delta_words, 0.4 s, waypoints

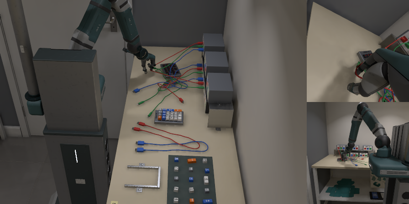R -25 1146 1825, 0 100 2, 71 -1 70, 13, tips 15 28 125, 14 69 126, 6 43 74. Base. Camera 1184, 0 60 80, 100 0 0

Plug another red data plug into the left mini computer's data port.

R right 17 down 5 away 12 cw 1 close 7t500500499i502487497m500500500 B500500500
